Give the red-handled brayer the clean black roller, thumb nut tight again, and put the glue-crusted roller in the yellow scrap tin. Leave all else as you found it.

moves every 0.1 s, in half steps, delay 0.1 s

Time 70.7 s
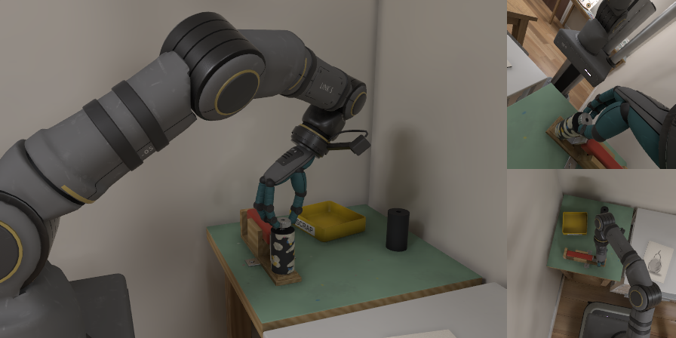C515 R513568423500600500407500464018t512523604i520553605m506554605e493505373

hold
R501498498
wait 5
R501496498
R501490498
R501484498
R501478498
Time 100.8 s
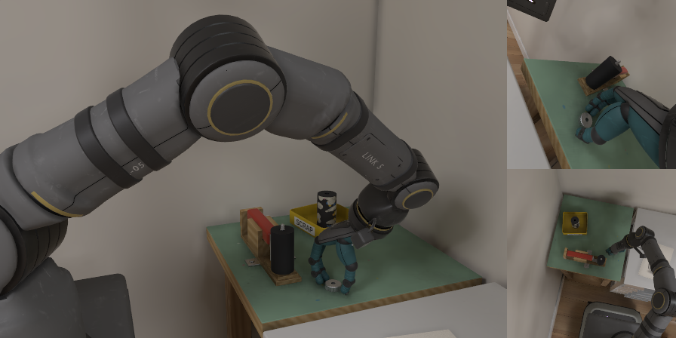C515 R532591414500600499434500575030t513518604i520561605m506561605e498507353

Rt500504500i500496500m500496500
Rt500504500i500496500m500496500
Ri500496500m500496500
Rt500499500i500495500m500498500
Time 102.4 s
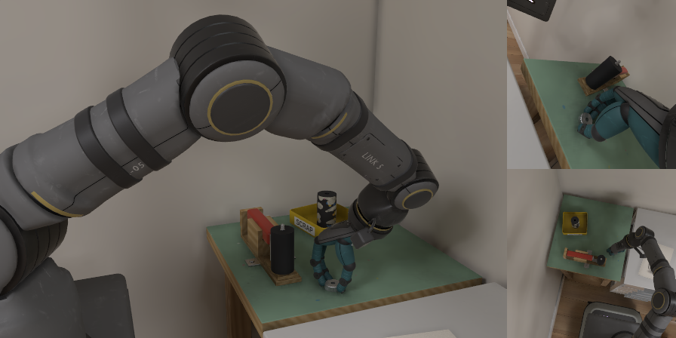C515 R532590414500600499434500575018t513524604i520555605m505555605e497506353

R500412500
R500388500
R495376501
R471382513
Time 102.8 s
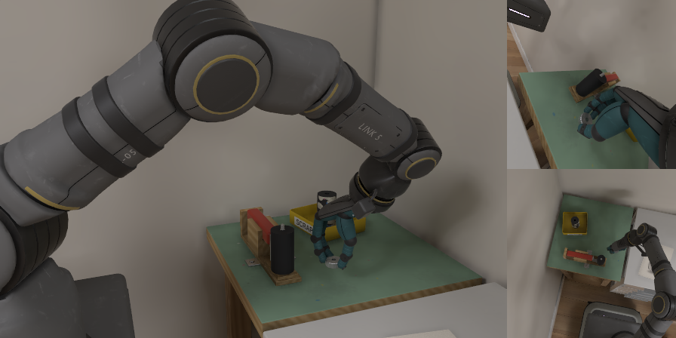C515 R532578414500600500434500576018t513524604i520555605m505555605e494501353

R442402528
R417438542t499509498
R405468546
R418488540
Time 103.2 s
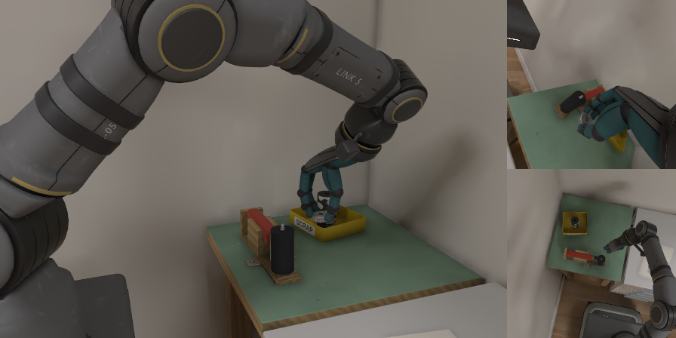C515 R523561418500600500435501576018t513524604i520555605m505555605e484491353

R438496531
R464498518502500501500
R481500509
hold
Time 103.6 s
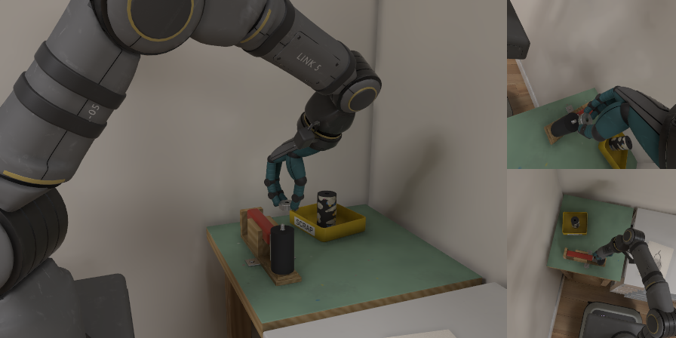C515 R513560423500600500434500576018t512524604i520555605m505555605e480487354

hold
hold
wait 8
R499516497
R499534497t500510497m501496499
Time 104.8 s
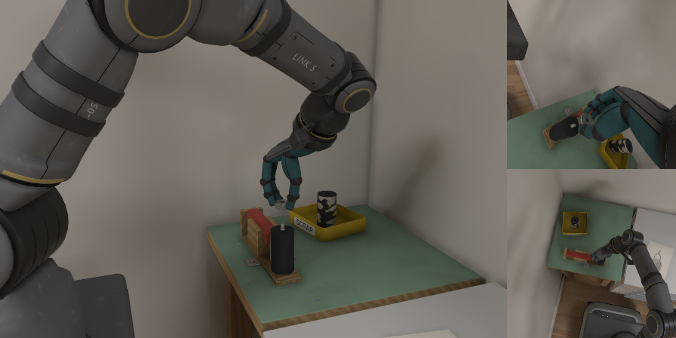C515 R513561423500600500434500576018t512524604i520555605m505555605e480488354

R499542497
R500538500
R500526500
R500518500
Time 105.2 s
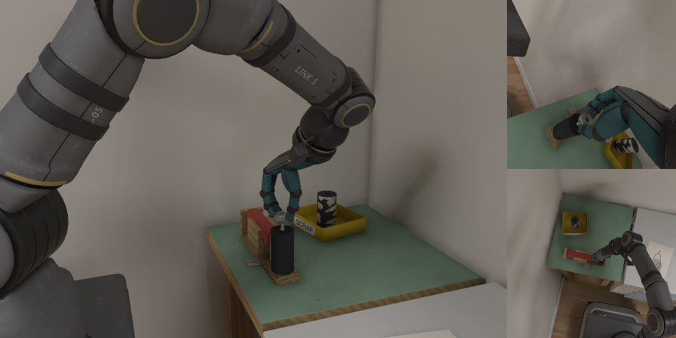C515 R513567423500600500434500576018t512524604i520555605m506555605e482489354

R501510498
R501506498
hold
hold
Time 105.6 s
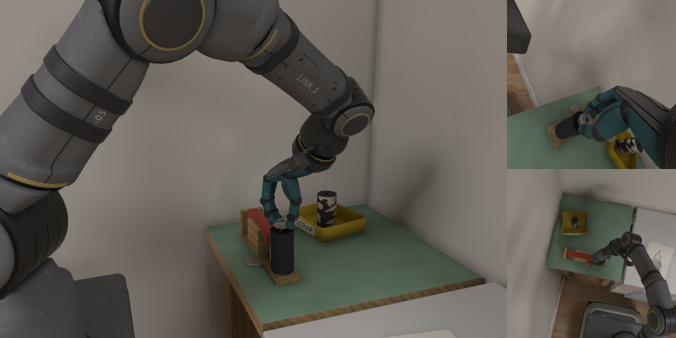C515 R513569423500600500434500576018t512524604i520555605m506555605e483490354

R500500500500534500500t502511497i499494498
R500500500500570500500t502512497m499494498
R500500500500610500500
R500500500500632500500
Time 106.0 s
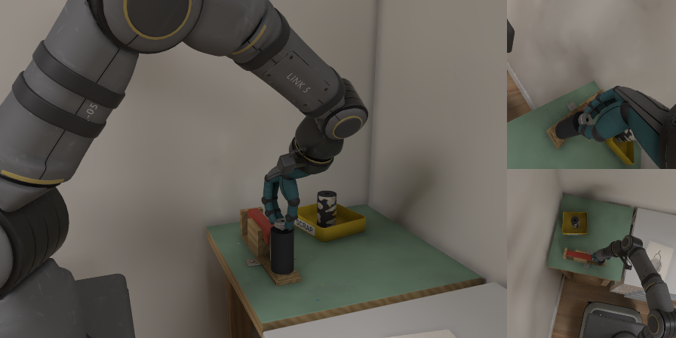C515 R513569423500600500459500591018t512524604i520554605m505555605e477485353

R500500500500644500500m500495498
R501500498500644500500t502513496
R501500498500620500500
R502500497500590500500
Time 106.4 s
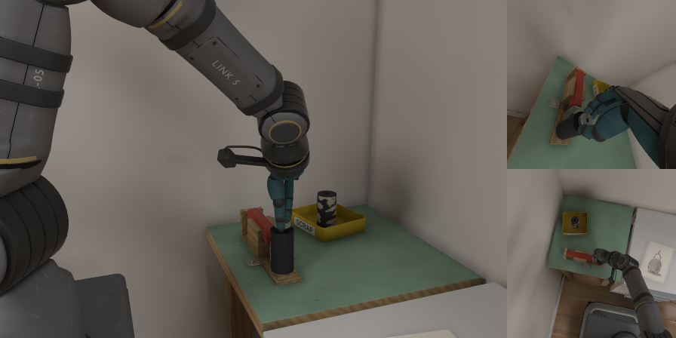C515 R513569423499600500533501594018t512524604i520554605m505555605e458477356

R501500498500566500500
R501500498500554500500
R501500498499550497500
R500500500500550500500
